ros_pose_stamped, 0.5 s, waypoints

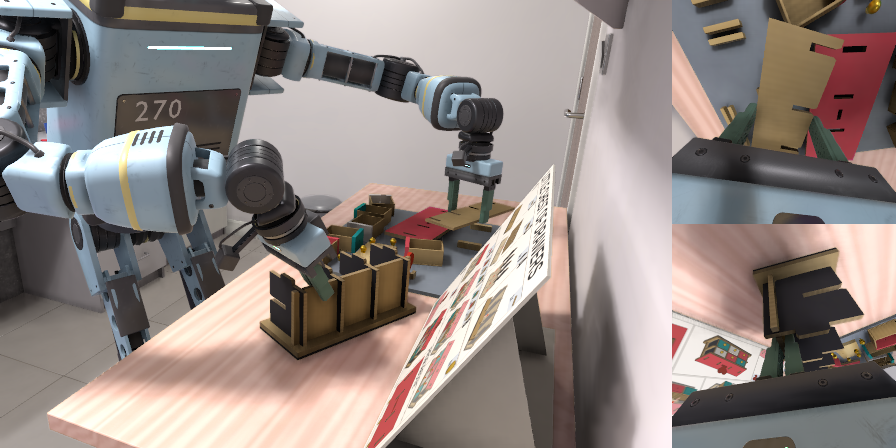R 557 -59 88, 7 49 -87, -99 14 0, 5. L 499 444 81, 0 0 -100, -100 9 0, 72. Base. Camera 1037 -539 426, -65 68 -33, 72 70 3
right_pose: {position: {x: 0.5572, y: -0.0591, z: 0.0877}, orientation: {x: -0.632, y: 0.730, z: 0.169, w: 0.195}}
right_gripper: {position: 0.0051}
left_pose: {position: {x: 0.4987, y: 0.4438, z: 0.0812}, orientation: {x: 0.675, y: -0.738, z: -0.002, w: 0.001}}
left_gripper: {position: 0.0718}
base: {forward: 0.0000, left: 0.0000, turn_left: 0.000}

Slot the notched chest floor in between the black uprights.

right_pose: {position: {x: 0.5571, y: -0.0592, z: 0.0828}, orientation: {x: -0.633, y: 0.730, z: 0.169, w: 0.196}}
right_gripper: {position: 0.0004}
left_pose: {position: {x: 0.4777, y: 0.3552, z: 0.1015}, orientation: {x: 0.380, y: -0.925, z: -0.006, w: 0.000}}
left_gripper: {position: 0.0618}
base: {forward: -0.0001, left: -0.0001, turn_left: 0.000}
